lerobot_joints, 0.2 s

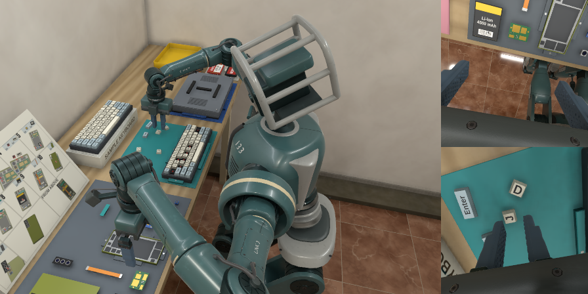R joints 111 50 -116 95 -77 79 -47, 488 -280 40, -1 0 -100, -100 5 1, 24. L joints 10 111 18 125 -57 99 -141, 289 344 205, 0 0 -100, 0 -100 0, 110. Torso joints 263. Base. Camera 35 795 887, 14 -76 -64, -97 -22 4
{"right_j1.pos": 110.6, "right_j2.pos": 50.2, "right_j3.pos": -116.5, "right_j4.pos": 94.5, "right_j5.pos": -77.2, "right_j6.pos": 79.4, "right_j7.pos": -47.1, "right_grip.pos": 22, "left_j1.pos": 9.7, "left_j2.pos": 110.9, "left_j3.pos": 17.7, "left_j4.pos": 124.7, "left_j5.pos": -56.8, "left_j6.pos": 99.2, "left_j7.pos": -141.0, "left_grip.pos": 100, "t1.pos": 263.3, "forward.pos": 0.0, "left.pos": 0.0, "turn_left.pos": 0.0}

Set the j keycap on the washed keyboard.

{"right_j1.pos": 109.5, "right_j2.pos": 49.6, "right_j3.pos": -116.6, "right_j4.pos": 93.2, "right_j5.pos": -77.9, "right_j6.pos": 78.3, "right_j7.pos": -47.8, "right_grip.pos": 22, "left_j1.pos": 9.7, "left_j2.pos": 110.9, "left_j3.pos": 17.7, "left_j4.pos": 124.7, "left_j5.pos": -56.8, "left_j6.pos": 99.2, "left_j7.pos": -141.0, "left_grip.pos": 100, "t1.pos": 263.3, "forward.pos": 0.0, "left.pos": -0.2, "turn_left.pos": 0.0}
